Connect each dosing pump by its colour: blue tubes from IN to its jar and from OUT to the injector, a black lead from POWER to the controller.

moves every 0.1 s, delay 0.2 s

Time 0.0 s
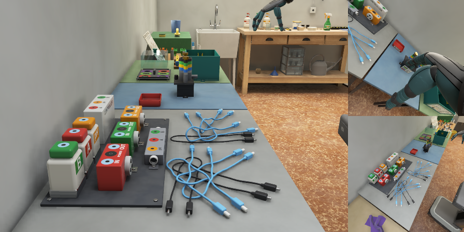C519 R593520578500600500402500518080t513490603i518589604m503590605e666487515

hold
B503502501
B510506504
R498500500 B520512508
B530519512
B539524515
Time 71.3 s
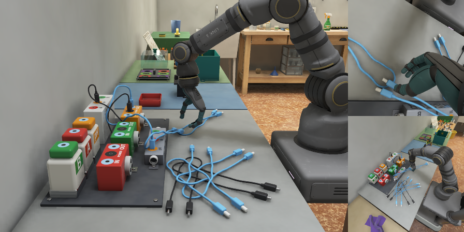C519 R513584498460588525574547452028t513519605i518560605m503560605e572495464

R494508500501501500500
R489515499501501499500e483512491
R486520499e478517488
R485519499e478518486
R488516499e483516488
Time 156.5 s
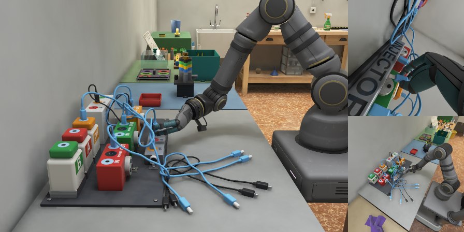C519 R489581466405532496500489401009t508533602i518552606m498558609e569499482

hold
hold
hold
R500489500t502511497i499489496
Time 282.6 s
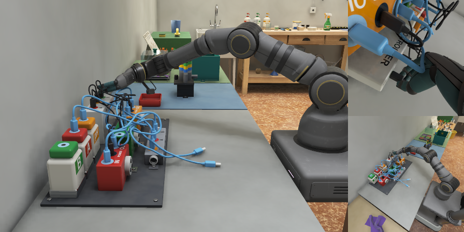C519 R443563513407533517480492402009t513527604i518550605m503548605e553521491

Rt499494500i500506500m500506500
R500501500t499497500i500503500m500502500
Rt500499500i500501500
hold
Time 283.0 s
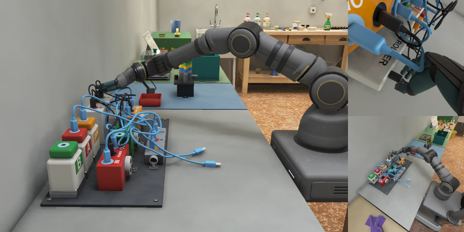C519 R444562512407533516480492402022t513521604i518557605m503556605e553521490

hold
Ri500499500
R501499500t500498500i500502500m500503500
R506497499t500497500i500503500m500504500
R512494498
R520489496
R528483495
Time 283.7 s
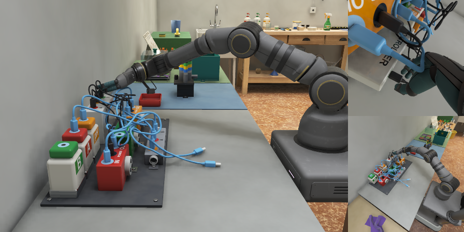C519 R444562512407533517480492402027t513520605i518559606m503559605e554519490

R533468494
R537455493500499499500
R540449488497497495500
R543451482493495489500
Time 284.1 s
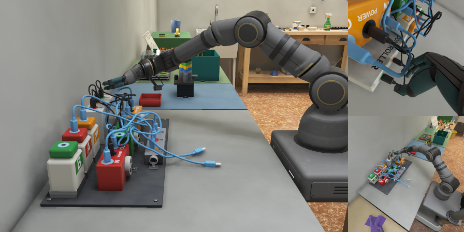C519 R453556511407533517480492402029t513519605i518560606m503560605e561508487

R547459474488491481500
R549467466484489473500
R553477457483488468500
R556484451484488465500
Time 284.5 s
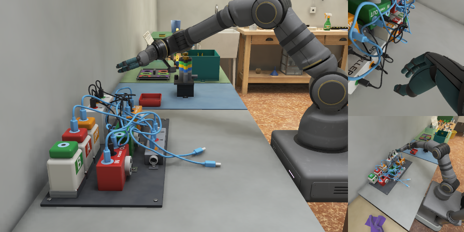C519 R466542505411544508484487402029t513519605i518560606m503560605e571497482

R557492446486489464500
R557498444489490464500
R557505442491491464500
R556510441493492464500
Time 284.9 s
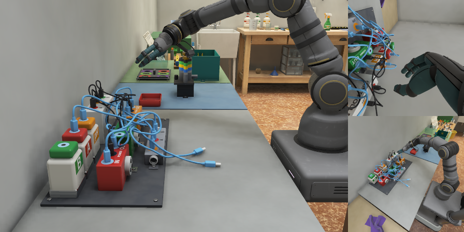C519 R484538489432572489489475404029t513519605i518560606m503560605e580491476

R554516440495493463500
R552522441498494462500
R549530443501494461500
R546538445504495460500
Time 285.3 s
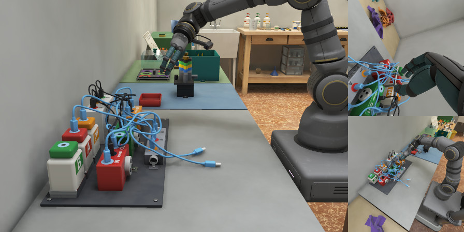C519 R502542470464591479487473405029t513519605i518560606m503560605e588487472

R539550451507495459500
R532560458510496460500
R522570468511497464500
R514575477511498471500
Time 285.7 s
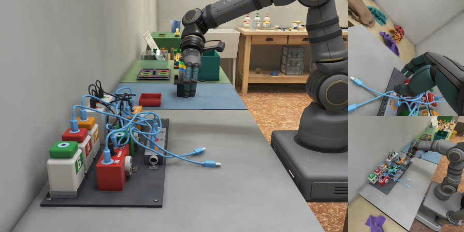C519 R517554454506598482483483403029t513519605i518560606m503560605e585488468

R508571486508499481500
R504561493
R502541497
R501523499
